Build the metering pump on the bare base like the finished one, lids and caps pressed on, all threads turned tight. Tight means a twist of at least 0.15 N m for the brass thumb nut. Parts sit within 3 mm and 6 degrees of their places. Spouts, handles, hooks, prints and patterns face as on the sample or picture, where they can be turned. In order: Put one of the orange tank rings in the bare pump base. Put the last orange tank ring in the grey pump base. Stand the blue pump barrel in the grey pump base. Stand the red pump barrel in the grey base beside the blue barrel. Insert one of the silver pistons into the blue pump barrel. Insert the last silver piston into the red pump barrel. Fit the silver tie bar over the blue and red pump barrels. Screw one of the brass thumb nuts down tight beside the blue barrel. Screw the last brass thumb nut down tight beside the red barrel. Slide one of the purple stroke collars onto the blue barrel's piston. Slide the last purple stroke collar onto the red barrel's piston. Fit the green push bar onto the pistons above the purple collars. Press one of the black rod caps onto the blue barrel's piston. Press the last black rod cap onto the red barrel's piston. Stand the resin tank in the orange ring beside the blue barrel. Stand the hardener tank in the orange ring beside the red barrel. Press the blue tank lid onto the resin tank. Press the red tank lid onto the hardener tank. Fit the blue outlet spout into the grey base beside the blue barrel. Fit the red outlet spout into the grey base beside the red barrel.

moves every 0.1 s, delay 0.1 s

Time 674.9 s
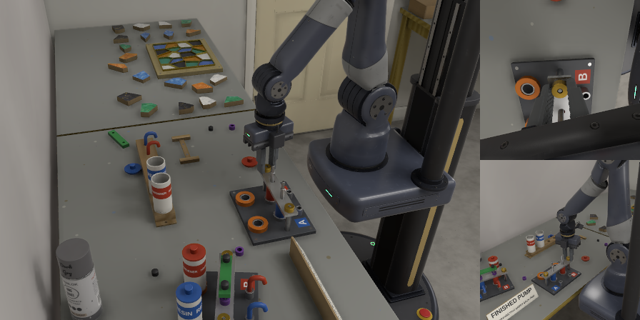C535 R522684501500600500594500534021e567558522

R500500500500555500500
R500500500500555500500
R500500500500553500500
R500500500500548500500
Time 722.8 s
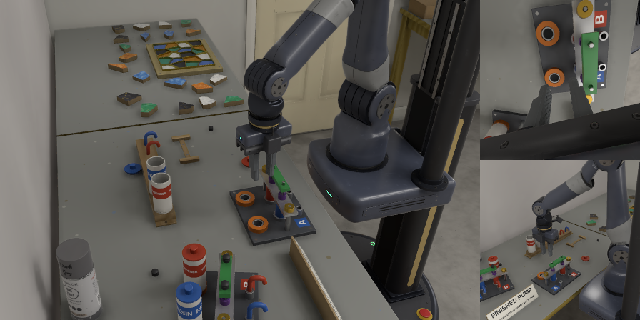C535 R516671474501600500585499552027e565559515

R479507484499483501500
R476508482500482500500
R474509481500482500500
R473509480500482500500
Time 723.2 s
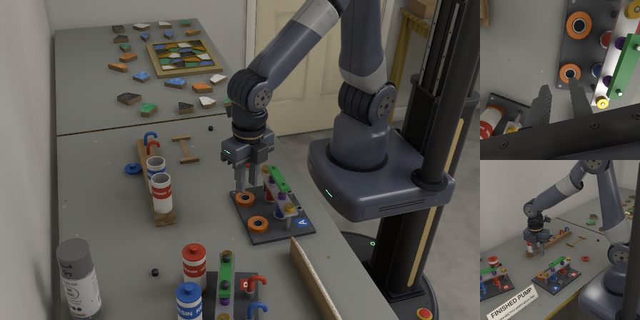C535 R507674466500600500569499573027e556563507

R474509480500482500500
R474509481499482500500
R474509481499481500500
R474508481499481501500
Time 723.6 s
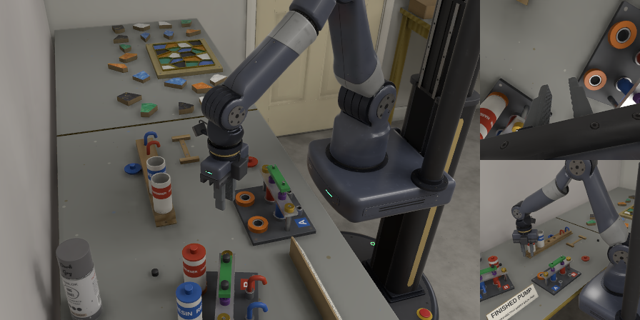C535 R495678457501600500546500589027e545570499

R474508480500482501500
R474509481500483500500
R474509481500482500500
R474508481499482501500
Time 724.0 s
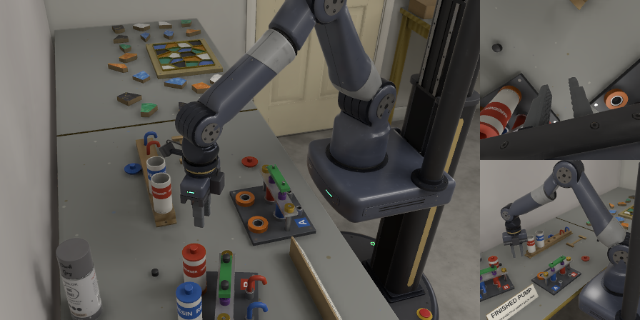C535 R484682448501600501520499598027e536578492

R474508480499482501500
R474509481500482500500
R475509481500482500500
R476508482500482500500
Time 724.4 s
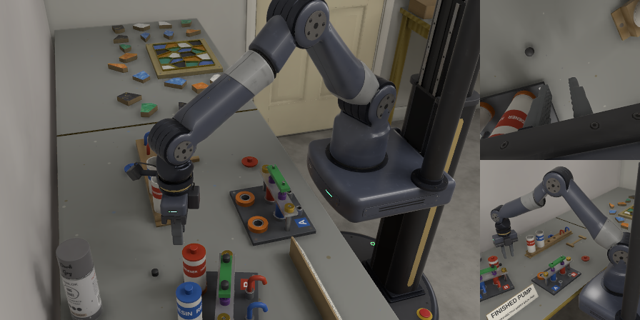C535 R472686439500600501492499600027e528589485

R478508484499483500500
R483513487499488501500
R489517492500493501500
R494515496
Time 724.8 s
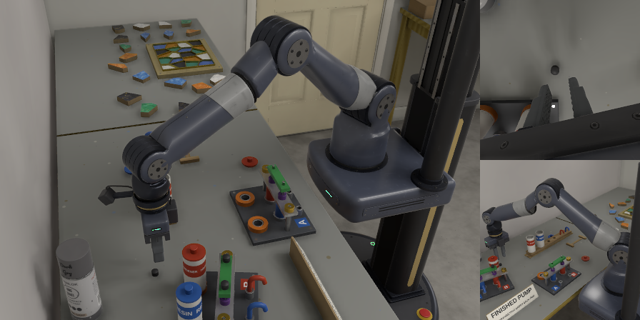C535 R464692432500600500471500596027e522599480

R498509500
R500503501
hold
R501499501
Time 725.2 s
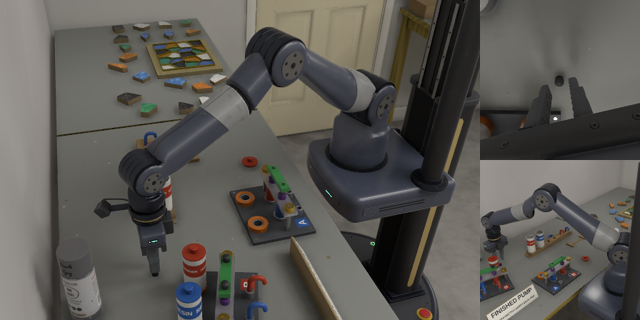C535 R463695431500600501469499595027e522601480

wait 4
R501498501
hold
hold
hold
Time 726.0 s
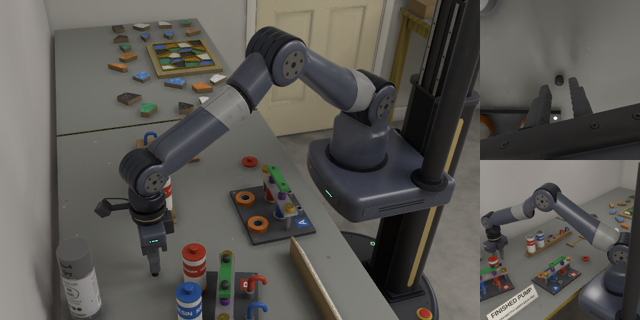C535 R463695431500600501469499595027e522601480

R501506501
R501512501
R501514501
R500512500
R500507501
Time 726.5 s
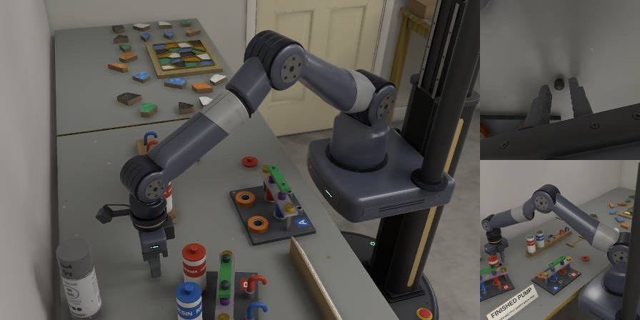C535 R463700431500600501469499595027e521604479

R501501501
hold
R501499501499500500480
hold
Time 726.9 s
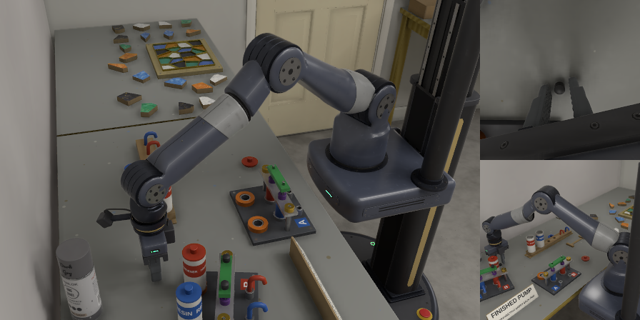C535 R463702431500600500469500595027e520604479

R500499501500500500500
hold
hold
hold
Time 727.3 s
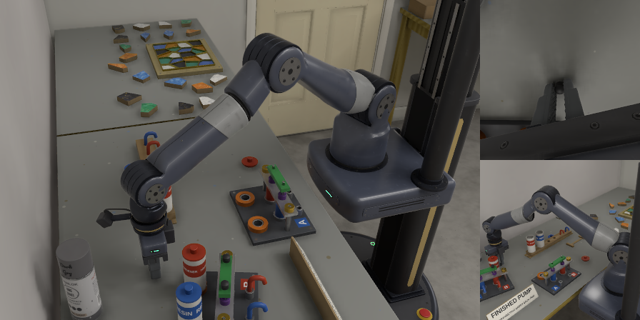C535 R463702431500600500469500595013e520604479

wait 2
R501495501
R501489501
R501481501
R502476502
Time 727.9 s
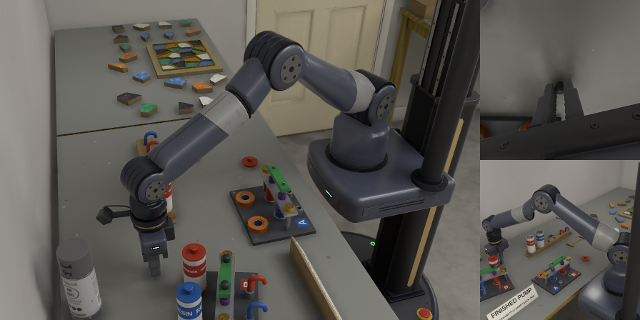C535 R463698431500600500469500595013e521602479

R512471508
R525471516
R535475523
R542481527
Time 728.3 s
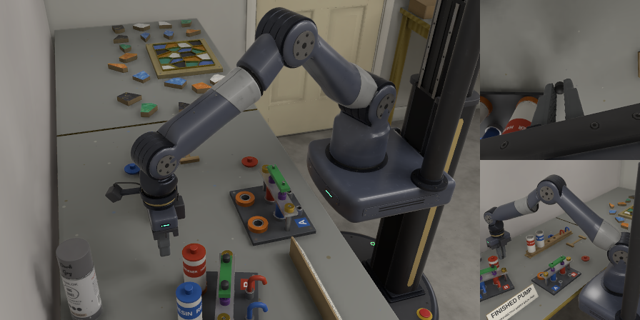C535 R472686437500600500469500595013e529588485

R544485528
R545485529
R544485529
R544485529
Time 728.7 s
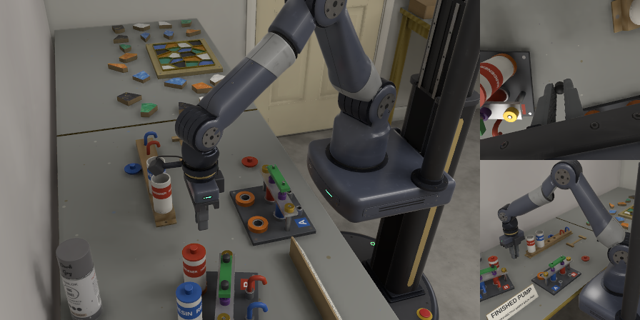C535 R491680450500600500469500595013e543573495

R545485529
R545485529
R544485528
R544485528
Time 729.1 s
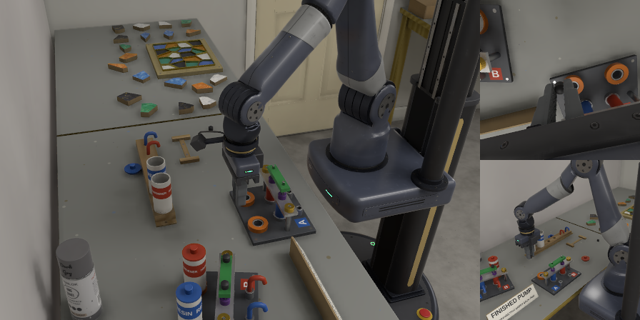C535 R510674462499600500469500595013e559562507

R544485528
R542486527
R533490522
R522494515
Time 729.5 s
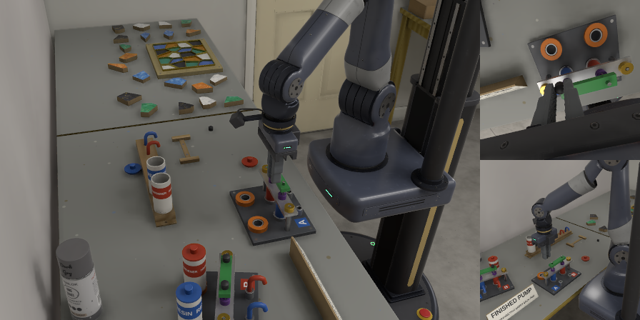C535 R528668474500600500469500595013e574557521

R512497508
hold
hold
hold
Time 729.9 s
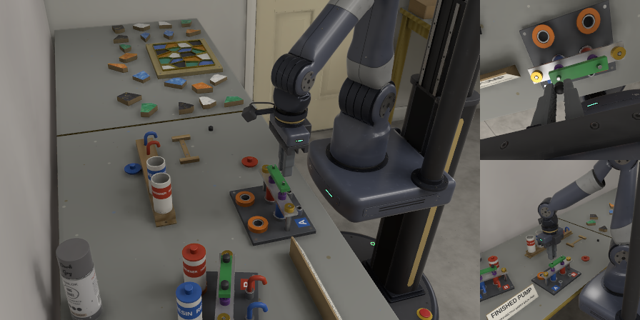C535 R530668476500600500469500595013e576557523

hold
hold
R499500500
hold
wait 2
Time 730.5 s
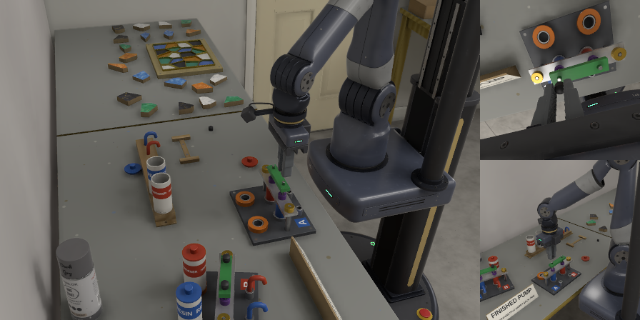C535 R530668475500600500469500595013e576557523

R500501500
R500503500
R500504500
R500504501
R500505501
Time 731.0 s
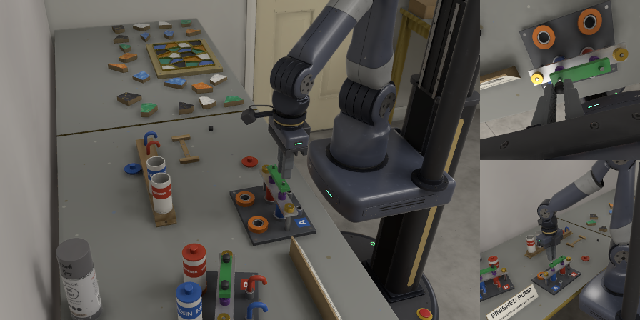C535 R530669475500600500469500595013e575557522

R500505501
R500505500
R500505500
R500505501
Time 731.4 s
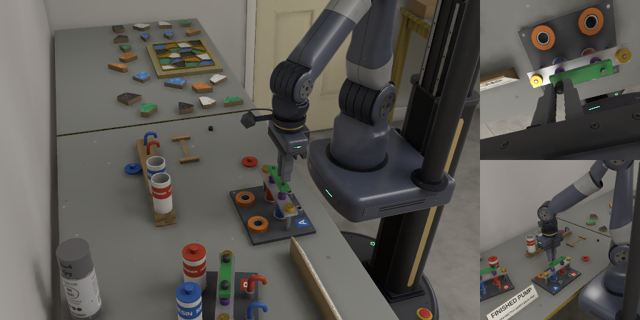C535 R530672475500600500469500595013e574557520

R500505501
R500505501
R500504501
R500503501
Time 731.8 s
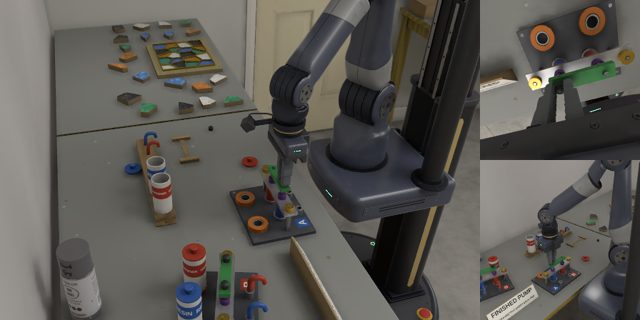C535 R530674475500600500469500595013e573558519

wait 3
R500503501
R500506501
R501509501
R501511502
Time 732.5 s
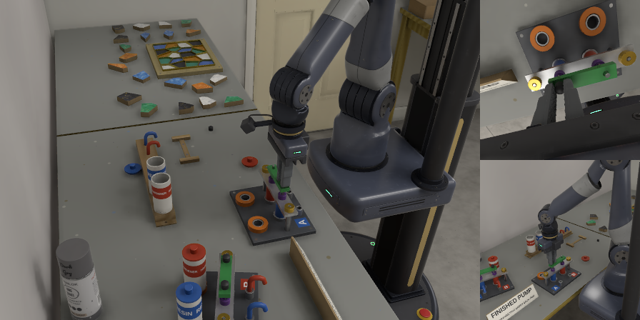C535 R530675475500600500469500595013e572558519

R501514502
R501515502
R501514502
hold
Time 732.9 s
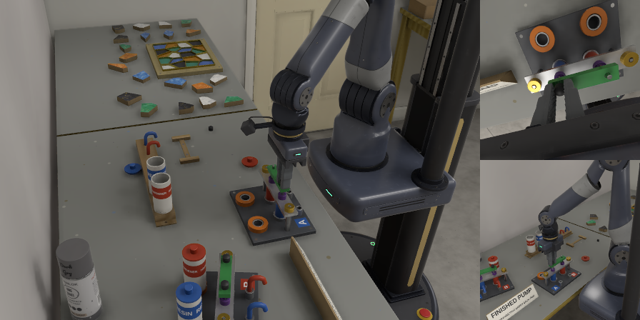C535 R530676475499600500469500595013e572558518

hold
R501506502
R501501501501500499510
R500500501
hold
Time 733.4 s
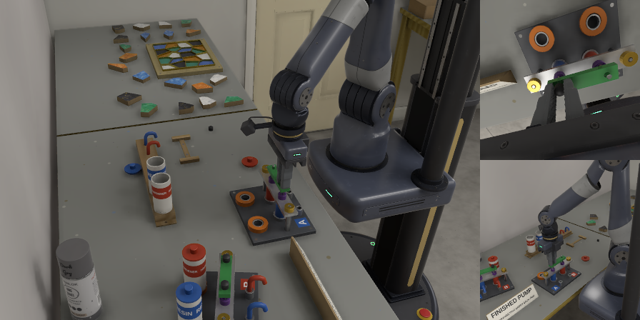C535 R530676475500600501469499595023e572558518

hold
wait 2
R500496500
R500492500
R500486500
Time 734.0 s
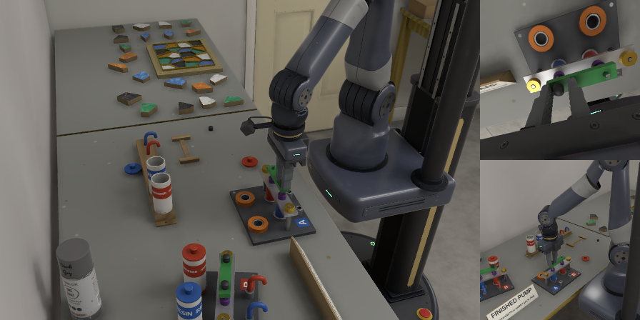C535 R530675475500600501469499595023e572558519

R499482503
R494483515
R488488529
R483497539
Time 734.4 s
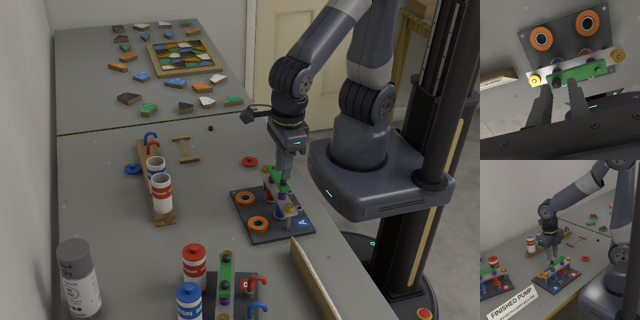C535 R527667481500600500469500595023e577557525

R480505545500500500504
R479509547
R479511547
R479513547
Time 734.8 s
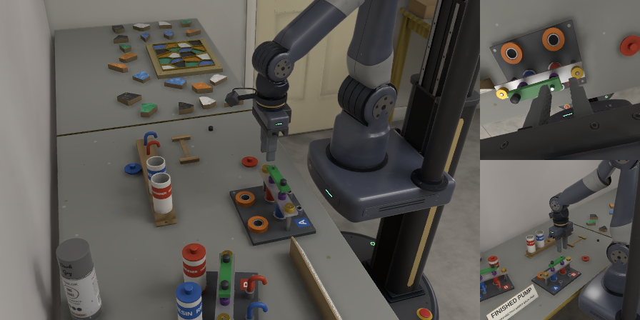C535 R519670498500600500470500595027e576557526

R479515546
R479516547
R479516547
R479515546
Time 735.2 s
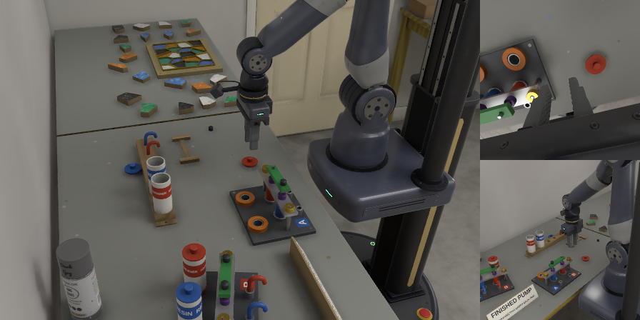C535 R510676518500600500470501595027e566558528

R479515546
R479515547
R479515546
R479516546
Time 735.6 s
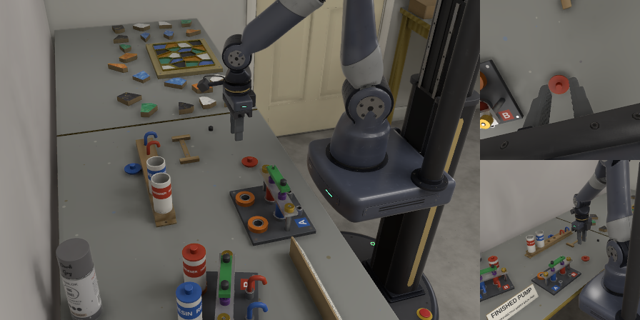C535 R499683540500600500470500595027e554561533

R479516546
R479515546
R479515546
R480515545
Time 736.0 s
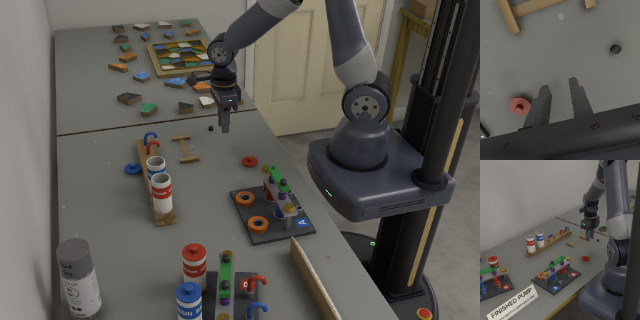C535 R490690560500600500470500595027e542567543

R481515543
R485512534
R490507522
R495503511
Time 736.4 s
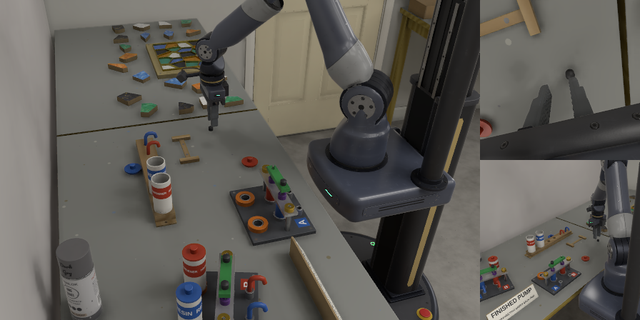C535 R483695573500600500469500595027e534573551

hold
hold
hold
hold
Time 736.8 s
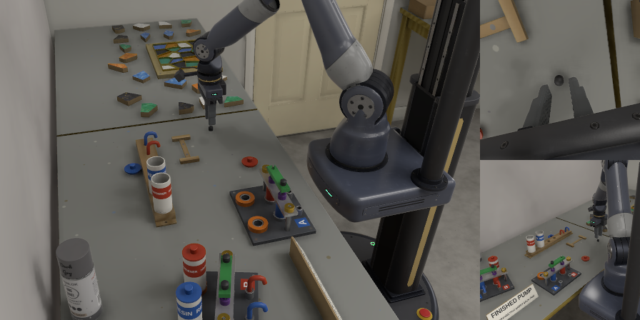C535 R482695575500600500469500595027e534574552

hold
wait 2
R501506499
R501513499
R501515499
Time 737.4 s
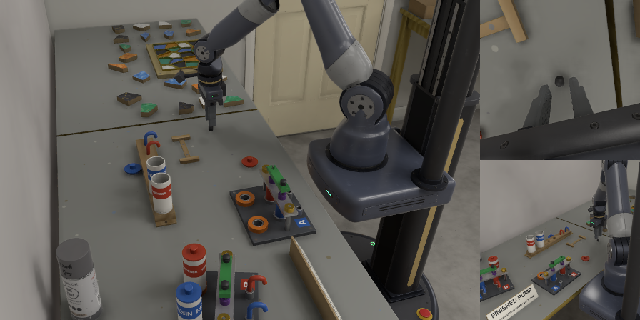C535 R483699575500600500469500595027e532575552

R500513500
R501508500
hold
hold
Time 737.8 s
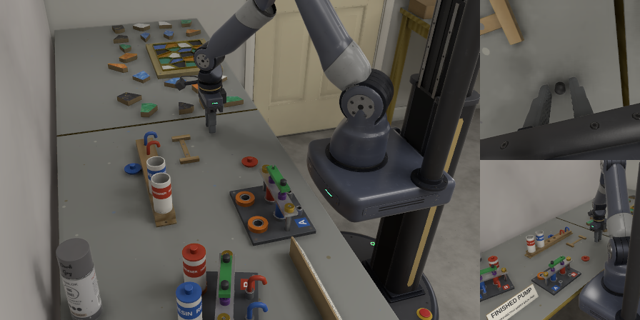C535 R483702575500600500469500595027e530577553

R500499500500500500480
hold
hold
hold
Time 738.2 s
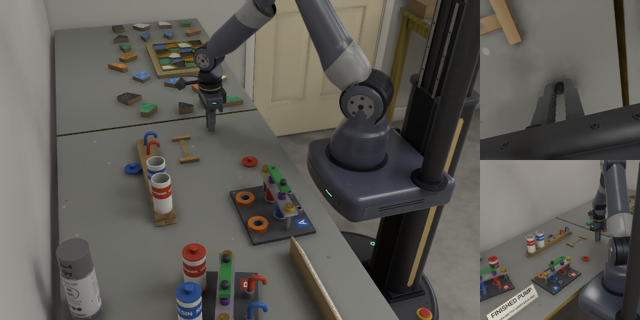C535 R483702575500600500469500595014e530577553

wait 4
R502491497
R504482493
R510479479
R518481464
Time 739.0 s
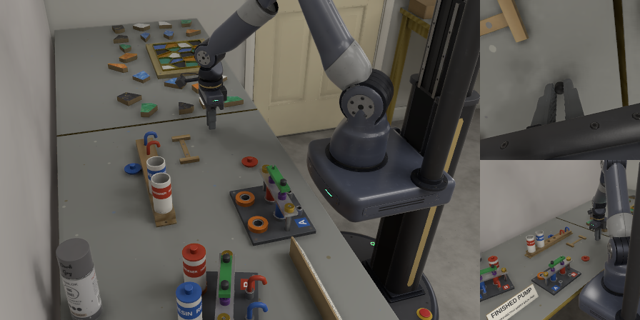C535 R484697573500600501470499595013e535573550

R521482456
R522483454
R522484454
R523484454
